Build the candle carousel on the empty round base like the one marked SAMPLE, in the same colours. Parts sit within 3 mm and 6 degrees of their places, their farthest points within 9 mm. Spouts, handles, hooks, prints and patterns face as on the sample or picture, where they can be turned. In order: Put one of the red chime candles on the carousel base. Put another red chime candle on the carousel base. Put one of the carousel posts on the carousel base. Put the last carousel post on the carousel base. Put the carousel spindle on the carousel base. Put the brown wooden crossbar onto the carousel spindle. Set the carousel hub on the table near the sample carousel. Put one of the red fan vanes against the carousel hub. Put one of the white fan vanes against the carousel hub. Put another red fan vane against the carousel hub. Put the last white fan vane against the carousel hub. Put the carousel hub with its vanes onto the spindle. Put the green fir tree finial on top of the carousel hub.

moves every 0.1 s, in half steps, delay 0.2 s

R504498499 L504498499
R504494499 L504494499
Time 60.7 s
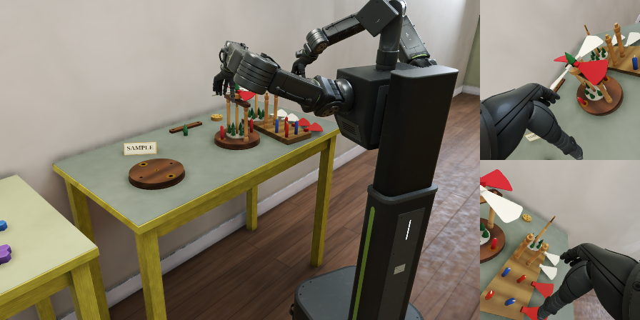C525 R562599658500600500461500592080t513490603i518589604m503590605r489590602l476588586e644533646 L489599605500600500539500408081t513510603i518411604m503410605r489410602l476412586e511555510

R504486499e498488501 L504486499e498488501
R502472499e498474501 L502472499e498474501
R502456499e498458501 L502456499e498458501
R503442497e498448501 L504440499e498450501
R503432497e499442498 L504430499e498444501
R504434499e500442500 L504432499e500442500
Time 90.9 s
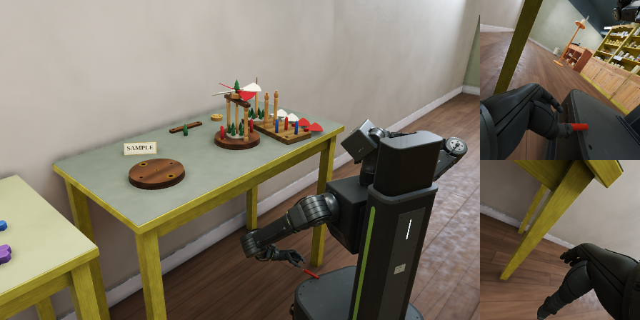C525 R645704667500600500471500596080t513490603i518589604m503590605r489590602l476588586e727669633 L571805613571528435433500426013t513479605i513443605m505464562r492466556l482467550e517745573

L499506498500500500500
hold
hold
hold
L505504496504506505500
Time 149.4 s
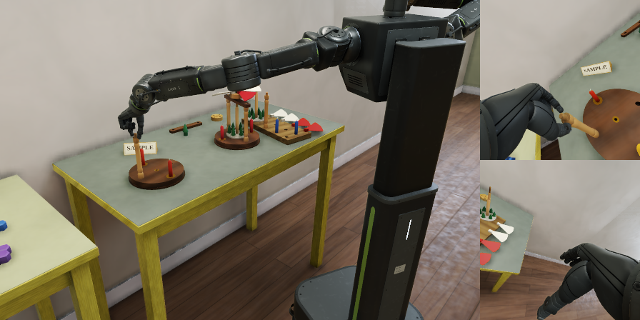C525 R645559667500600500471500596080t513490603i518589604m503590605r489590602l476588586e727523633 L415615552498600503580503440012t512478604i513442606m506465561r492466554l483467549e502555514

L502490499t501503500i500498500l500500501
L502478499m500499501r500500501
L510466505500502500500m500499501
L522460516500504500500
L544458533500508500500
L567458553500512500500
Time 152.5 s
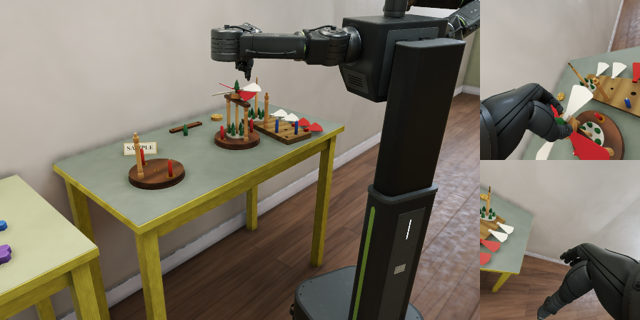C525 R645559667500600500471500596080t513490603i518589604m503590605r489590602l476588586e727524633 L512591646500600500514500401016t513481604i513440605m505463562r492466556l482467550e491541555

L579544601502532499500
L566554584502526499500
L548562561502520499500
L530562537503512501500
L514552517
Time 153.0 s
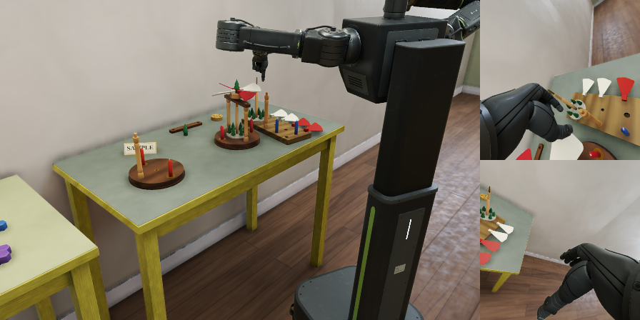C525 R645559667500600500471500596080t513490603i518589604m503590605r489590602l476588586e727524633 L528599667500600499492499400016t513481604i513440605m505463562r492466556l482467550e495542578

L504536505
hold
L499508498
hold
hold
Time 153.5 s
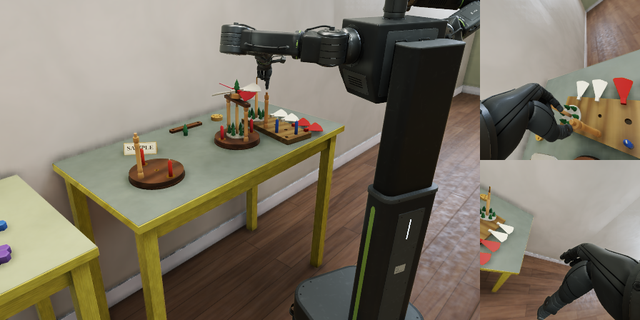C525 R645559667500600500471500596080t513490603i518589604m503590605r489590602l476588586e727524633 L530607671500600500488500401016t513481604i513440605m505463562r492466556l482467550e496546581

hold
hold
hold
L499500496
L496500495
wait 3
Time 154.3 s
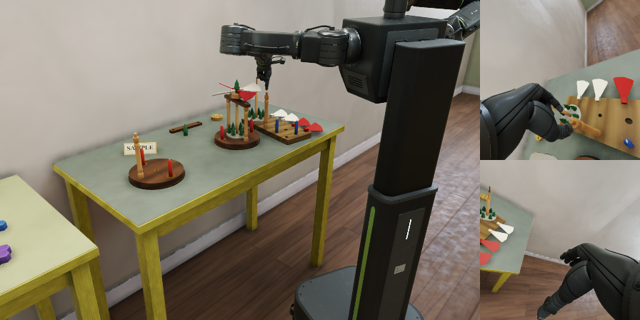C525 R645559667500600500471500596080t513490603i518589604m503590605r489590602l476588586e727524633 L530608671500600500488500401016t513481604i513440605m505463562r492466556l482467550e496546581

hold
L503510497
L503520497499502498500t500497500i500503500
L503530497
L501534497t500495499i500506499m500500498r500500498l500500499
L501528497t500496500i500505500m500500501r500501500l500501500
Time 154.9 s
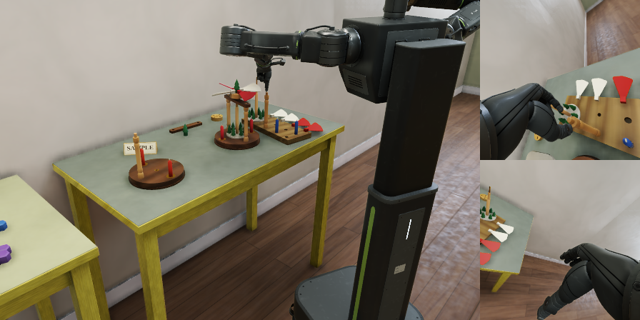C525 R645559667500600500471500596080t513490603i518589604m503590605r489590602l476588586e727524633 L530610670500600500488500401013t513479604i513442606m505463562r492466556l482467550e496547581

L501520497i500505500m500500501
L501512497t499498500i500504500r500500501l500500501
Lt500497500i501505500
Lt500496500i501505500
Li500505500
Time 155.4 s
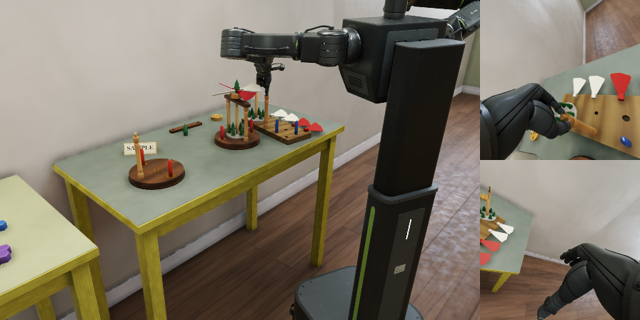C525 R645559667500600500471500596080t513490603i518589604m503590605r489590602l476588586e727524633 L530615670501600500487500401005t513474604i513450605m505463562r492466556l482467550e497549582

Lt500496500i500505500
Lt500498499i500503499
Lt500495498i501505497m500500498r500500498l500500498
Lm500500497
Lt501493498i501506498r500500497l501500498
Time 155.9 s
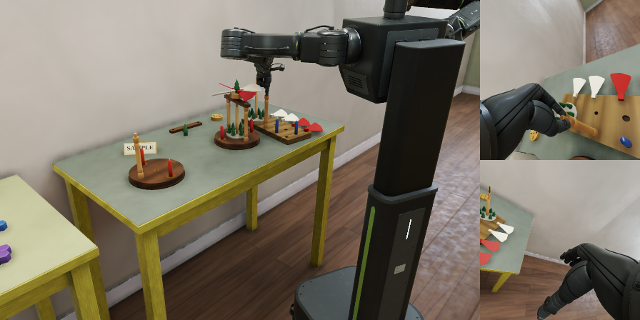C525 R645559667500600500471500596080t513490603i518589604m503590605r489590602l476588586e727524633 L530615670501600500487500401002t513472604i513453605m505463562r492466555l482467550e497549582

Lt501493499m500500497l501500498
L499490498r500500498
L499476498e500486500
L501458497e497474497
L501442496i501507498m500500498r500499499l500499499
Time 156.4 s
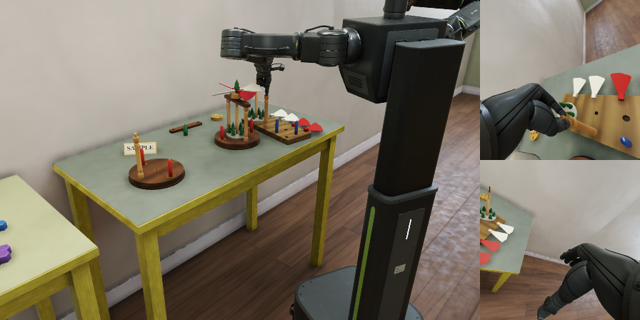C525 R645559667500600500471500596080t513490603i518589604m503590605r489590602l476588586e727524633 L530614671501600500487500401001t512471605i513453605m505463558r492466552l483467547e497549582

L504430486501502502500
L508416470500504500500
L510416445500508500500
L513424414500512500500
L513442387500514500500
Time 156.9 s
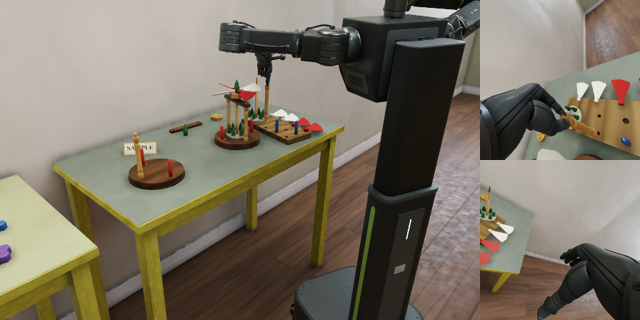C525 R645559667500600500471500596080t513490603i518589604m503590605r489590602l476588586e727524633 L531600667500600500486500401001t512471605i513453606m505463556r492465551l482466546e495542577

L509462367500516500500
L501480355499516498500
L490494352497516499500
L474504353497514499500
L458512358
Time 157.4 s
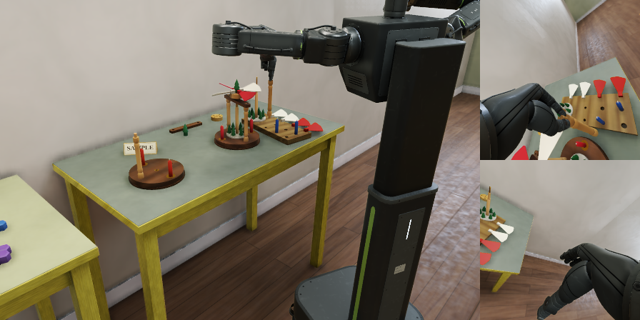C525 R645559667500600500471500596080t513490603i518589604m503590605r489590602l476588586e727524633 L532592642500600501476501403001t512471605i513453606m505463556r492465551l482466546e491542553

L440516366497506499500
L422518376
L406516387e556530361
L393516399498498501500e556530382
L384516410498494501500
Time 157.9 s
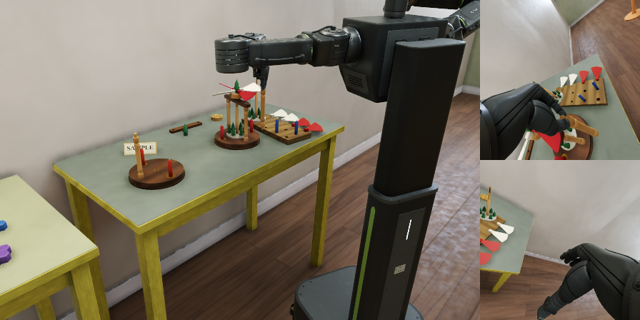C525 R645559667500600500471500596080t513490603i518589604m503590605r489590602l476588586e727524633 L519595616501600500472500404001t512471605i513453606m505463556r492465551l482466546e498548521

L378516416498492501500
L372514424500492500500
L367514428500492500500
L364512433500490500500e514510483
L363510437498490501500e503510497
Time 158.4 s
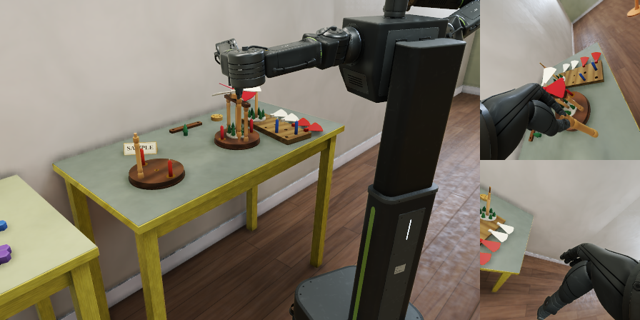C525 R645559667500600500471500596080t513490603i518589604m503590605r489590602l476588586e727523633 L495598600501600500476501403001t512471605i513453606m505463556r492465551l482466546e506551507

L363510442498490501500e493506511
L361508444499492503500e487502519
L360508447499492503500e477496532
L359508449499492503500e471490542
L362510453499492503500e465488555
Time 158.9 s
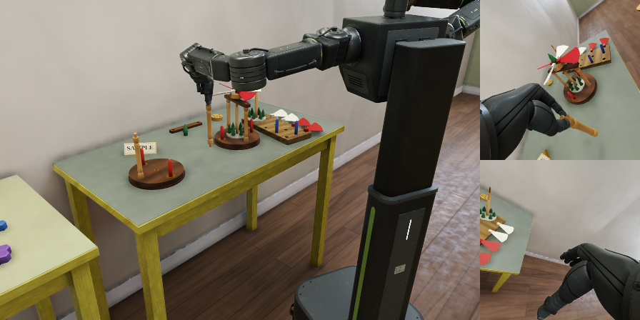C525 R645559667500600500471500596080t513490603i518589604m503590605r489590602l476588586e727523633 L467600589502600500482500402001t512471605i513453606m505463556r492465551l482466546e505553508

L367514455499492503500
L381520461499494503500
L405526469
L433530479499496503500
L462530487
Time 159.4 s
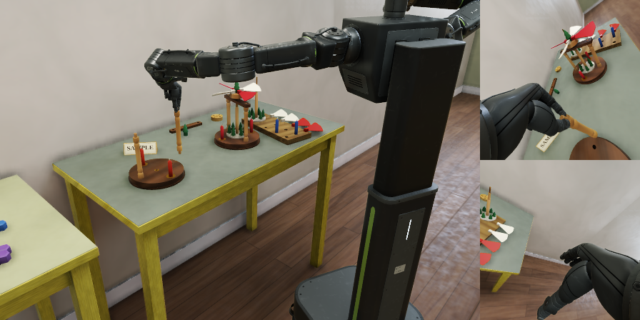C525 R644559667500600500471500596080t513490603i518589604m503590605r489590602l476588586e727524633 L442604580503600500486500401001t512471605i513453606m505463556r492465551l482466546e498549521

L483524493
L494514495
hold
Li501505498r499500499
hold
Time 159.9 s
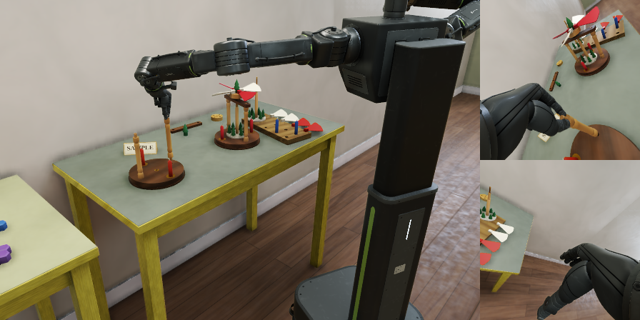C525 R645559667500600500471500596080t513490603i518589604m503590605r489590602l476588586e727524633 L436608579502600500487500401001t512471605i513453606m505463556r492465551l482466546e495549527

hold
hold
hold
L506496500
hold
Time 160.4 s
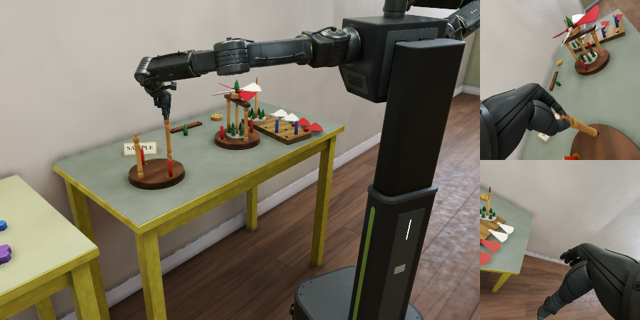C525 R645559667500600500471500596080t513490603i518589604m503590605r489590602l476588586e727524633 L436609579501600499487500401001t512471605i514453605m505463556r491466550l482466546e495549527

hold
hold
hold
L504502499
L502504499
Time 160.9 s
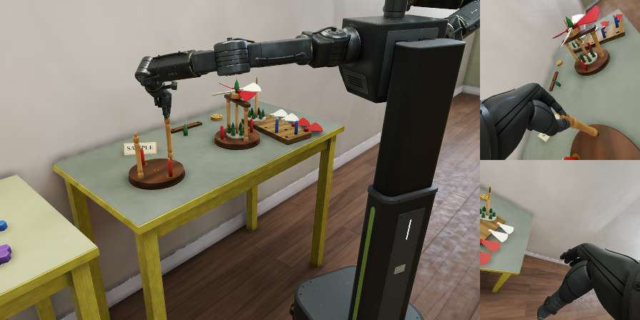C525 R645559667500600500471500596080t513490603i518589604m503590605r489590602l476588586e727524633 L437608579501600500487500401001t512471605i514453605m505463556r491466550l482466546e496549526

L502506499
L502504499
hold
hold
hold
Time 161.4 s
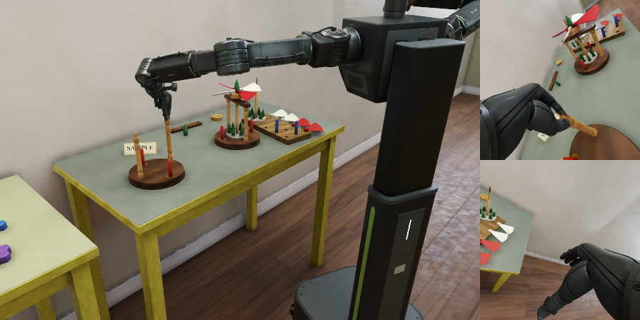C525 R645559667500600500471500596080t513490603i518589604m503590605r489590602l476588586e727524633 L437610579501600499487500401001t512471605i514453605m505463556r491466550l482466546e495549527

L503502497
L503504497
L501508497
L502510499
L502510499
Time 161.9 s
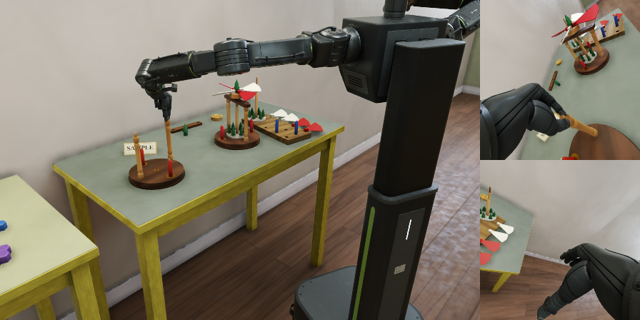C525 R645559667500600500471500596080t513490603i518589604m503590605r489590602l476588586e727524633 L437611579501600500487500401001t512471605i514453605m505463556r491466550l482466546e495549527

L504512499
L503512497
L503512497
hold
hold
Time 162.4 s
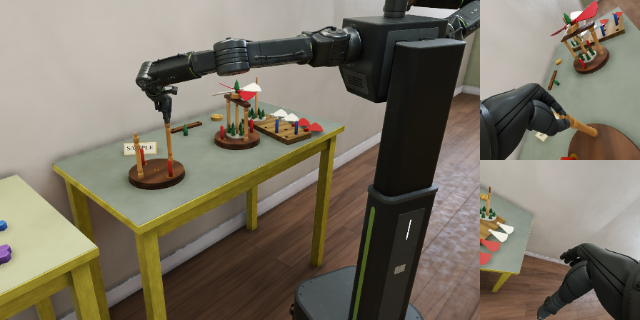C525 R645559667500600500471500596080t513490603i518589604m503590605r489590602l476588586e727524633 L437612579501600500487500401001t513471605i514453605m505463556r491466550l482466546e495549528

L499508498
hold
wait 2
L501508497498500501500
L502512499
L503518501
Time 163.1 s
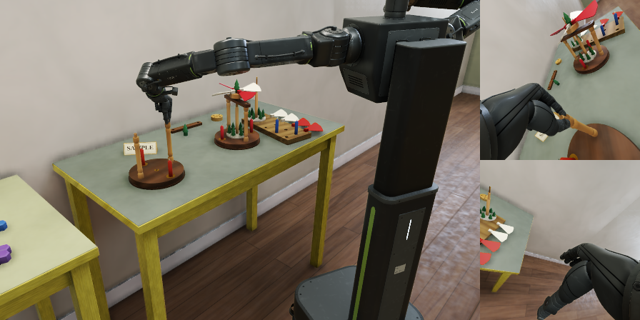C525 R645559667500600500471500596080t513490603i518589604m503590605r489590602l476588586e727524633 L437613579501600500487500401001t513471605i514453605m505463556r491466550l482466546e495549528

L503524501496500501500
L502530499
L499532498
L499530496
hold
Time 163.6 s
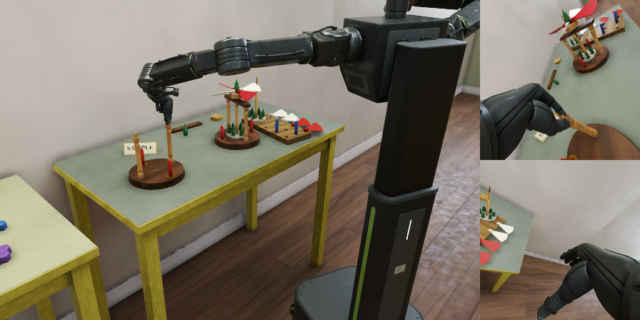C525 R646559667500600500471500596080t513490603i518589604m503590605r489590602l476588586e727524633 L437614580500600499487499401001t513471605i514453605m505463556r491466550l482466546e495549529

Li501507498
hold
hold
L496512495
L496504495t500495499i501504499
L496500495t500498500i500502500
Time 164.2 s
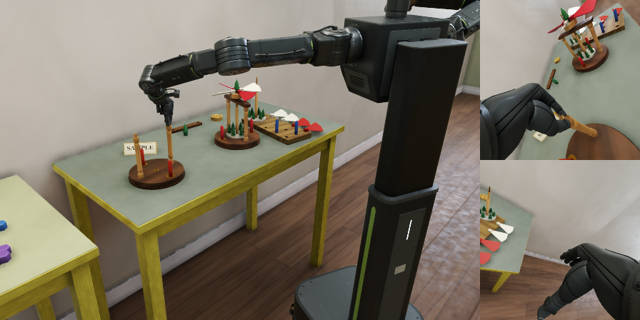C525 R646559667500600500471500596080t513490603i518589604m503590605r489590602l476588586e727524633 L437615580500600499487499401001t513472605i514454605m505463556r491466550l482466546e494549530

L499500496t500501500i500499500
Lt500501500
Lt500502500i500497500
Lt500503500i499496500
Lt500506500i499492500m500500501r500500501l500500501
Lt500507499i499489500m500501503r500500502
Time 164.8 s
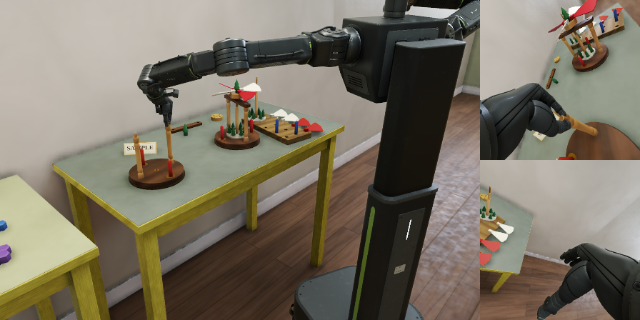C525 R645559667500600500471500596080t513490603i518589604m503590605r489590602l476588586e727524633 L437615580500600498487498401004t513474605i514453605m505463556r491466550l482466546e495549529

Lt500503499i499489500m500501503r500501503l500500501
Lt500500499i500496501m500501503l500500501
L504496499t500498500m500500502r500500502l500500501
Li500502500m500500502r500500502l500500501
Ll500500501
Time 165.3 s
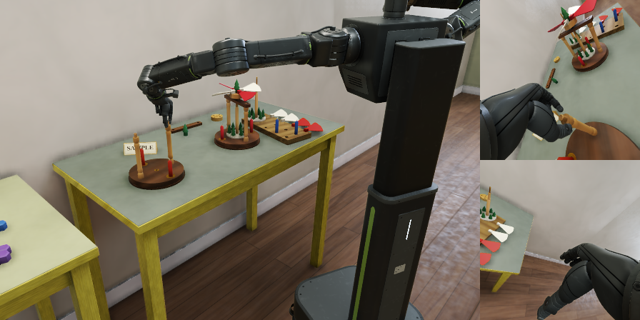C525 R645559667500600500471500596080t513490603i518589604m503590605r489590602l476588586e727524633 L437615580500600498487498401013t513479604i513442606m505464560r491466554l482466548e495549529

Lm500499502l500500501
L502490499t500505500i500495500
L501478497
L504466507500498500500
L508460520501492497500i500499500
L515460548501482496500
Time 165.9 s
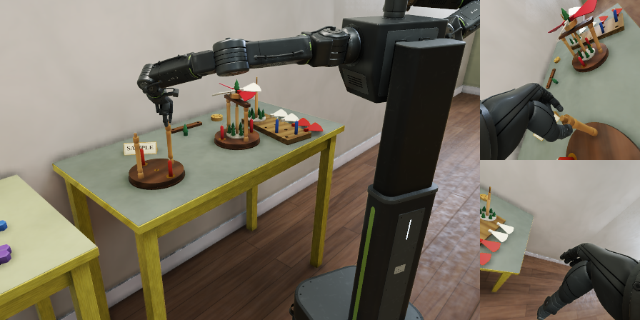C525 R645559667500600500471500596080t513490603i518589604m503590605r489590602l476588586e727524633 L437614580501600498487498401019t513482604i513439605m505463562r491466555l481466549e495549528

L522462579500472492500
L531464608501462491500
L536468625501456489500
L541470632503454489500
L544474635505452488500
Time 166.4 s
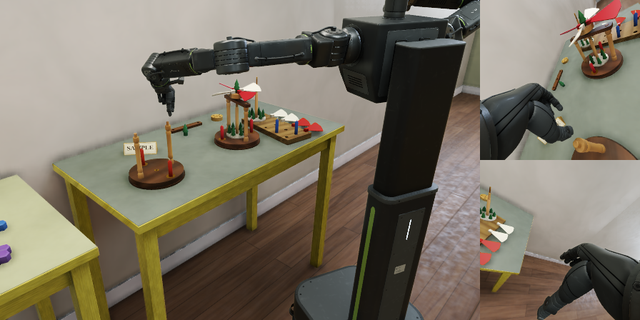C525 R645559667500600500471500596080t513490603i518589604m503590605r489590602l476588586e727524633 L440606593505600498503498400020t513483604i513438605m505463562r491466555l481466549e495548529

L547476632507452487500
L549476631509452487500
L555476630508452485500e490482557
L558474627508450485500e492476563
L565474622510450486500
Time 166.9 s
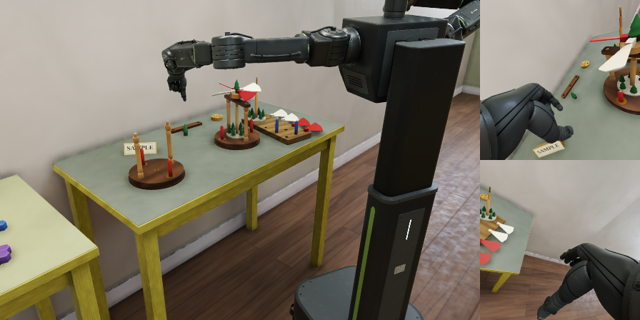C525 R645559667500600500471500596080t513490603i518589604m503590605r489590602l476588586e727524633 L449602620514599504535498407020t513483604i513438605m505463562r491466555l481466549e492545538

L570472617512452486500
L578470610513452488500
L584468602513452488500
L592470595514452490500
L597470589514452490500e504472568
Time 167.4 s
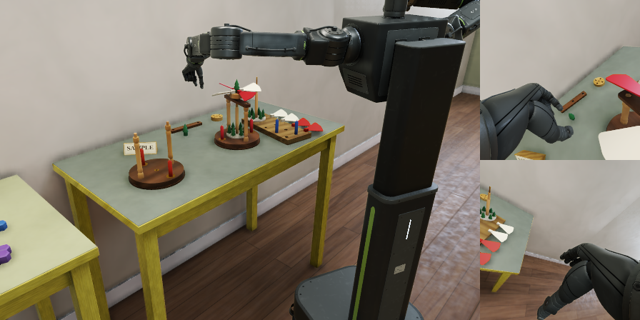C525 R645559667500600500471500596080t513490603i518589604m503590605r489590602l476588586e727524633 L462597645520597515564499423020t513483604i513438605m505463562r491466555l481466549e491541550

L601470584516450491500
L604470579514450491500
L605474574515450493500
L607476574513450494500e521480596
L608482571513450496500e532476610
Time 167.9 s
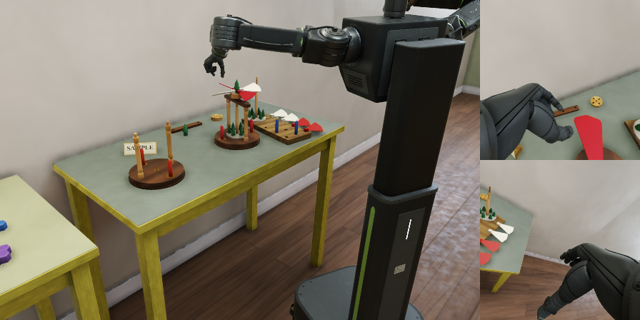C525 R645559667500600500471500596080t513490603i518589604m503590605r489590602l476588586e727524633 L482591663518594530586500449020t513483604i513438605m505463562r491466555l481466549e492536564

L609490569513450496500
L609504567514450498500
L610522566512450498500e560502626
L605546562512454498500e574504632
L596570554510458499500e580518624
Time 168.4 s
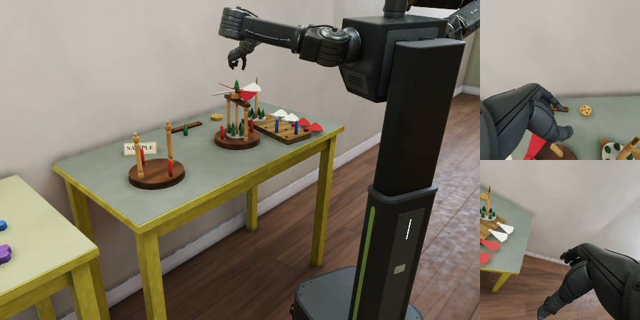C525 R645559667500600500471500596080t513490603i518589604m503590605r489590602l476588586e727524633 L503589678508590543598500481020t513483604i513438605m505463562r491466555l481466549e500533587

L578594543508466500500e577538608
L558612530506474500500
L538616520504482501500
L521608508
L511588501
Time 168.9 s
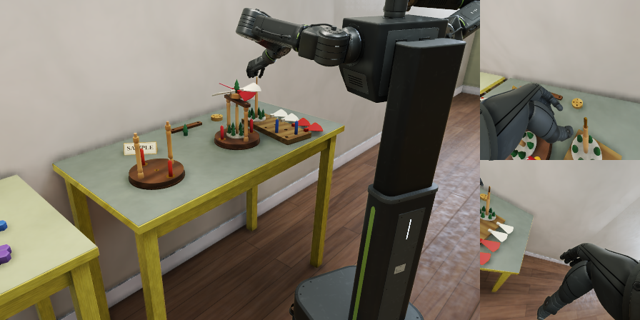C525 R645559667500600500471500596080t513490603i518589604m503590605r489590602l476588586e727524633 L519606689496587548600500507020t513483604i513438605m505463562r491466555l481466549e514541607

L504564499e517536514
L501540497
hold
L499508496
hold
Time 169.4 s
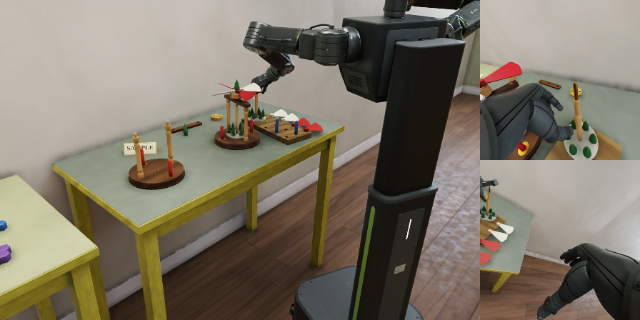C525 R645559667500600500471500596080t513490603i518589604m503590605r489590602l476588586e727524633 L521621690495587549600501510020t513483604i513438605m505463562r491466555l481466549e518549611

hold
hold
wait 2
L497498497
L496498495
hold
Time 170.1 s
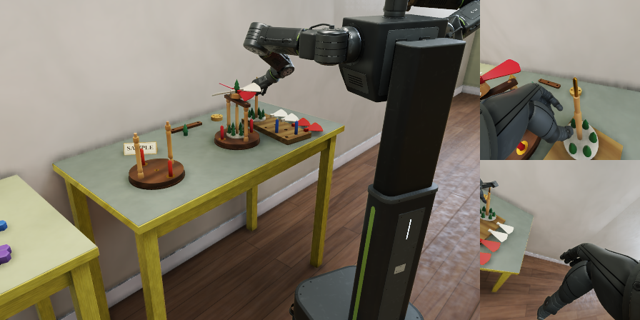C525 R645559667500600500471500596080t513490603i518589604m503590605r489590602l476588586e727524633 L521622690495587549600501510020t513483604i513438605m505463562r491466555l481466549e518549611

hold
hold
hold
L499508509
L498518520502498499500t500497500i500502500l501501501
L496526528t500495500i500505500
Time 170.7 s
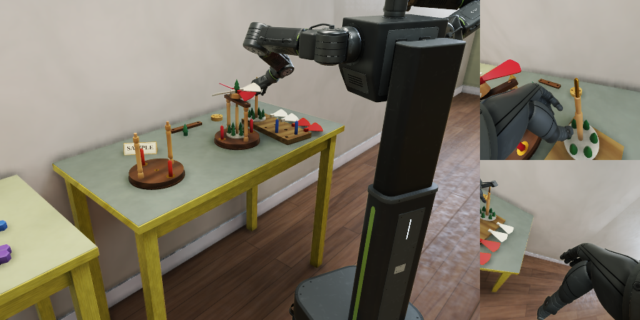C525 R645559667500600500471500596080t513490603i518589604m503590605r489590602l476588586e727524633 L520622690495587549600501510020t513483604i513438605m505463562r491466555l481466549e517549611

L497528532
L498524526t500496500i500505500
L498516521t500496500i500505500
Li500505500
Lt500497500i500505500
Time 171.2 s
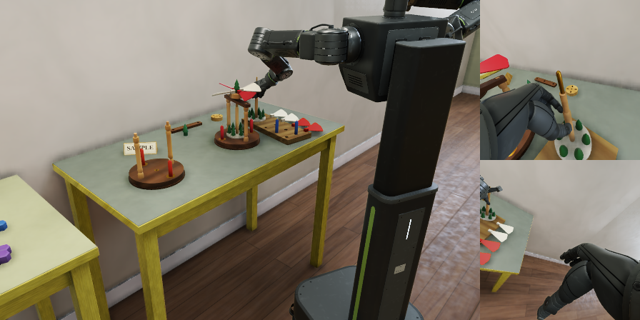C525 R645559667500600500471500596080t513490603i518589604m503590605r489590602l476588586e727524633 L520627696495587549599500511010t513477604i513445605m505463562r491467555l482467550e522554614

Lt500496500i500505500
Lt500496500i501505500
Lt500498500
Lt500496499i501505498m500500499
Lt500492497i501509496m500500497r500500498l500500498
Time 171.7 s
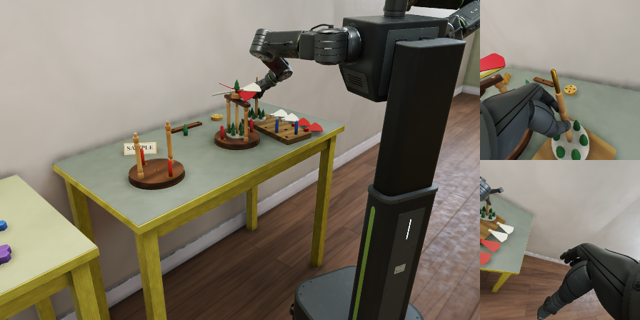C525 R645559667500600500471500596080t513490603i518589604m503590605r489590602l476588586e727524633 L520627697495587550599500511005t513474605i514450606m505463562r491467555l482467550e523555615

Lt501491497
Lt501490497i501509497m500500497r500500497l501500498
Lm500500497l501500498
L499490496r500500498
L499478496m500500497r500500498l500500498
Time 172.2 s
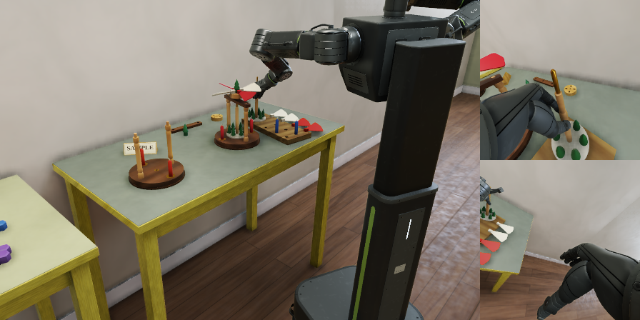C525 R645559667500600500471500596080t513490603i518589604m503590605r489590602l476588586e727524633 L520627697495587550599500511003t513473604i513451605m506463558r492467552l483467547e523555615

L499460498
L499446498m500500498r500500498l500500498e491468497
L499428496m500500498r500500498e488454495
L494404494e481442487
L485384486e472430477
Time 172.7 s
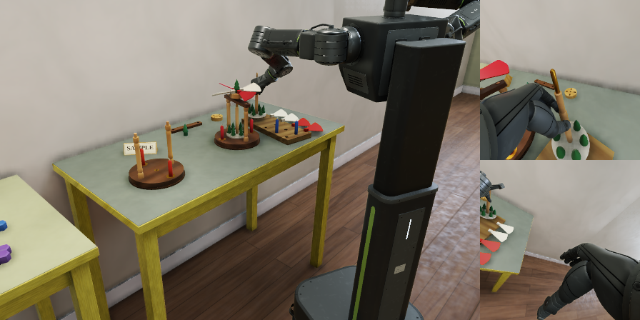C525 R645559667500600500471500596080t513490603i518589604m503590605r489590602l476588586e727524633 L520620697495587550599500511004t513473604i513451605m506463555r492467550l482467544e521550614

L476370478m500499498r500499499l500499499e466416464
L463366468e466404456
L449368457e459408442
L437376446e458410431
L426386437r500499499l500499499e457418421
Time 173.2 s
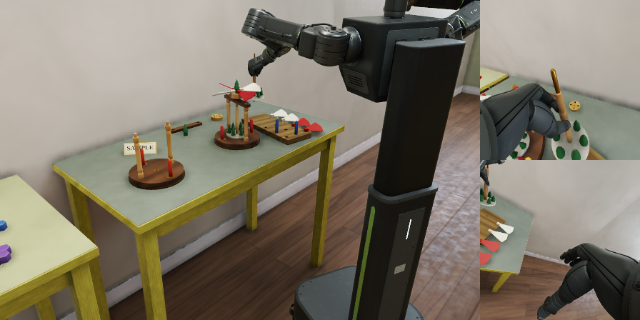C525 R645559667500600500471500596080t513490603i518589604m503590605r489590602l476588586e727524633 L515595692495587550599500510004t513473604i513451605m506462553r492466548l482466543e514533606

L416398430e453434410
L409410421e452452404
L403422417e450472398
L400432414r499499499e453482395
L397440410e457494394
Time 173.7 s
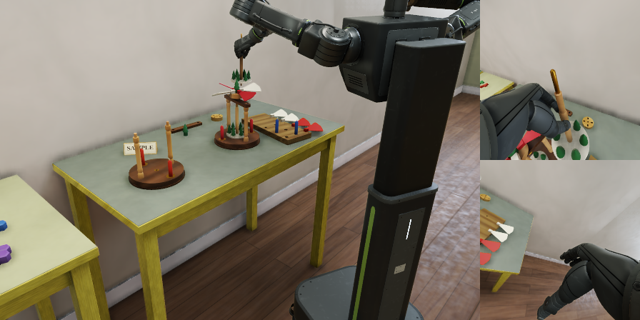C525 R645559667500600500471500596080t513490603i518589604m503590605r489590602l476588586e727524633 L498575679495586550599500510004t513473604i513451605m506462553r492465547l482465543e504520588

L394448407500498500500e461502395
L393454405
L395462405500496500500
L395466403
L394472401498494501500
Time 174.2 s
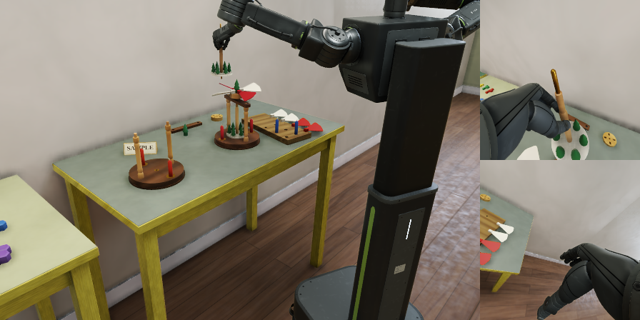C525 R645559667500600500471500596080t513490603i518589604m503590605r489590602l476588586e727524633 L477564661495587550599500511004t513473604i513451605m506462553r491465547l482465542e496521566

L393476399498492501500
L393480397500492500500
L397484396501490502500
L396486394501490502500
L400492393501488502500
